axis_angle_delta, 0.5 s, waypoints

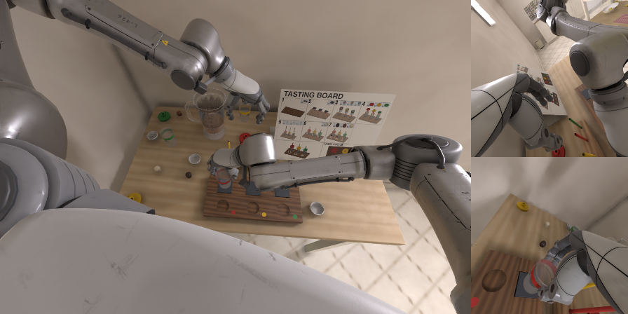R 381 170 124, 0 0 -100, 7 100 0, 48, tips 13 17 134, 26 82 136, 7 81 135, -11 46 60. L 505 140 304, 0 0 -100, -32 95 0, 68, tips 12 -9 134, 26 -93 135, 7 -93 135, -11 -43 72. Base. Head 21 58. Camera 120 26 726, 49 18 -85, 35 -94 0

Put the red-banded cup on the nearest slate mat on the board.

right position: -0.2 0.0 -2.2; gripper: 3.3; thumb: 0.1 1.2 -0.2; index: -0.1 -0.6 -0.1; middle: 0.0 -0.5 -0.1; ring: 0.0 0.0 0.0
left position: 0.0 0.0 0.0; gripper: 6.8; thumb: 0.0 0.1 -0.1; index: 0.0 -0.1 0.0; middle: 0.0 0.0 0.0; ring: 0.0 0.0 -0.1
base: 0.0 0.0 0.0
head: -0.1 -0.1
